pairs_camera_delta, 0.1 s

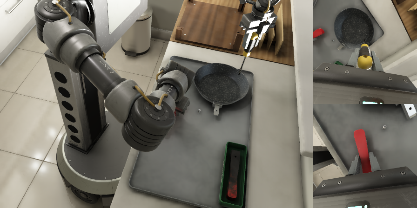R 66 24 1167, 12 39 91, 86 42 -29, 27. L 339 -219 1139, -5 64 77, 93 -24 27, 33. Base. Camera 941, 6 -65 -76

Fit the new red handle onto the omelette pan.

R: position x=+12 y=-1 z=-15 rotation rx=-0.8 ry=+8.1 rz=+9.5 grip=-27 | L: position x=+0 y=+0 z=+0 grip=-10 | base forward=+0 left=+0 turn_left=+0.0
